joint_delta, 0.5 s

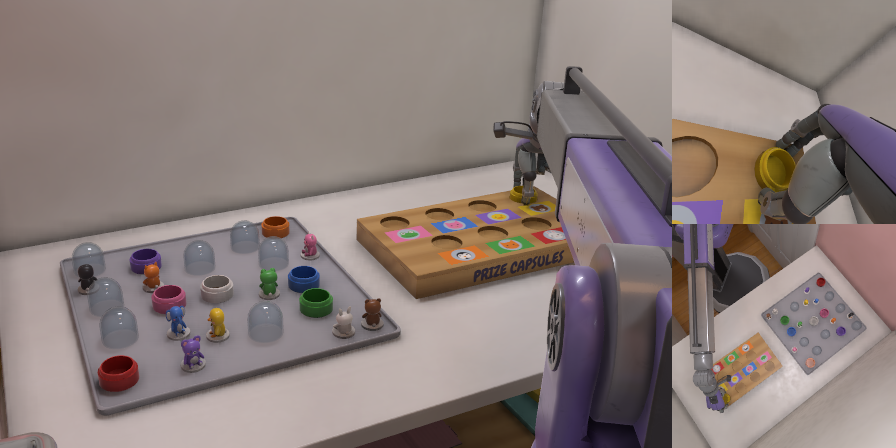R joints 70 84 320 4 -47 -6, 388 -841 57, 0 0 -100, 42 -91 0, 48, tips 16 14 122, 23 77 123, 7 77 123, -8 28 65, -17 30 57. Torso joints 641. Base. Camera 60 447 605, 44 -78 -43, -87 -49 0

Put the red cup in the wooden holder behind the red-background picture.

R480523466493478513534t499485500i500519498m500519500r499502509l499501511 B500500500
